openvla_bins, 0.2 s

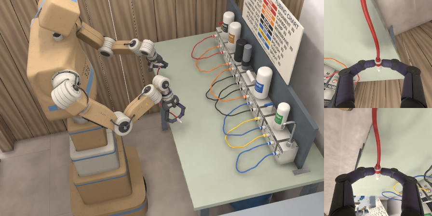R 82 60 1761, 36 75 55, 79 -56 25, 9, tips 0 -14 129, 0 12 130. L -10 -236 2034, 29 34 89, -94 -8 34, 9, tips 0 14 129, 0 -12 130. Base. Camera 1428, -7 -67 -74

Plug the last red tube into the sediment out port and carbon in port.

127 121 128 126 111 109 0 128 128 128 128 129 128 131 128 122 130 147 149 0 128 128 128 128 128 128 128 128 128
